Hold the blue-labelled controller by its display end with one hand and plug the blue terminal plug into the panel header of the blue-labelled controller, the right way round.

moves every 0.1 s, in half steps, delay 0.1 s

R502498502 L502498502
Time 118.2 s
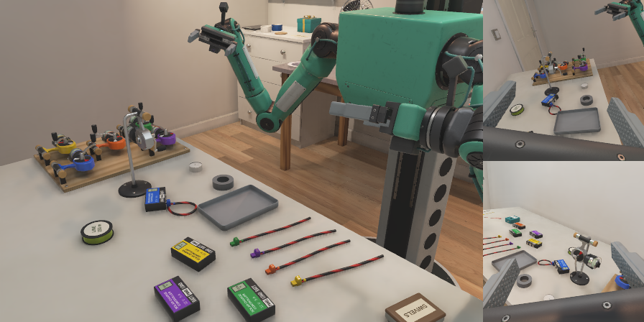C525 R470551563478507403407467518110e523631624 L544555412428507569566540564110e635622405

R502502491504500499500
R501506475512500499495
R500512459522502499500
R499516445530502498496
R499518437532502495500
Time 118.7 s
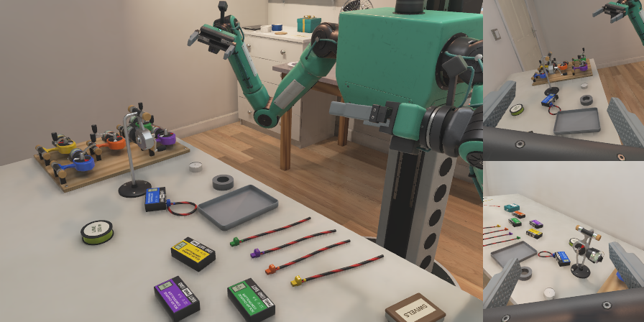C525 R470554554478522405407466514101e518624630 L544555412428507569566540564110e635622405

R500518434532502497496
R500520434534502497500
R499518437534502497497
R499518437534502497500e432414508
R499518437534500497496e428416489
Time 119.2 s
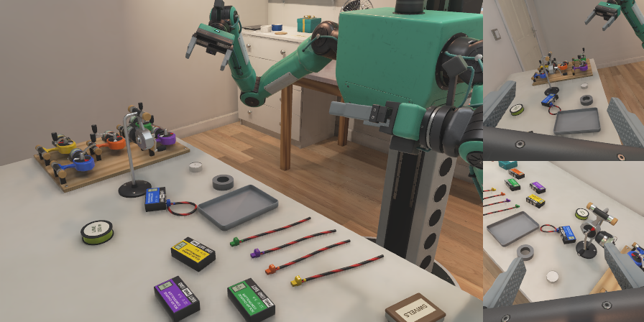C525 R469560536477551417406466505094e503604636 L544555412428507569566540564110e635622405

R499518439534502497500e428426468
R499516439534502497497
R497516439532502497500
R497516439532502497496
R499514439534502497500
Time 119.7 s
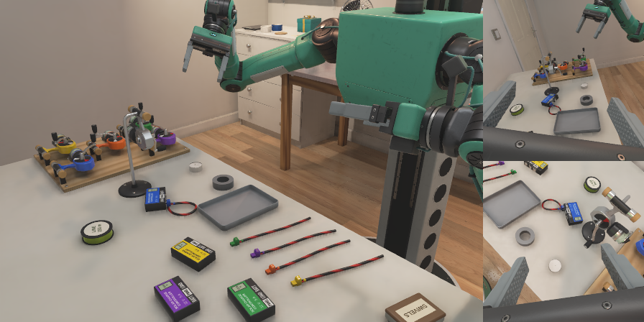C525 R468566520478575438405469496083e485588620 L543555412428507569566540564110e635622405

R501512438534502497496e447456403
R502514440534502497500e455438422
R502514442532500497497e462428428
R500514441532500497500e467422429
R500514443534502497497e473428422
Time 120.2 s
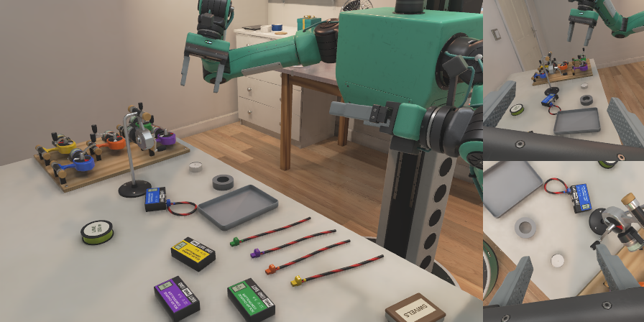C525 R468570503480592466404474488076e473572598 L544555412428507569566540564110e635622405

R498512443534502497500e479428421
R498512443532502497500e487426417
R491516449532502497500e492426424
R482518453532502497500e498428425 Le496502499
R475518458534502497500e505430419
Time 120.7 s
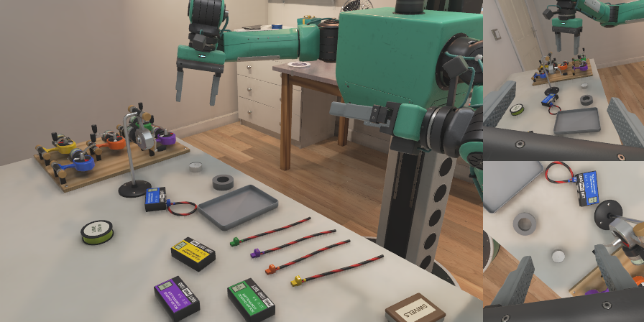C525 R465575488482598497403482483073e470552577 L544555412428507569566540564110e635622405

R473518459534502497500e511434418
R471520461532500497500e517440417
R471518461532500497500e524446411
R469518462532502497500e532452399
R471518459532502497500e542460389
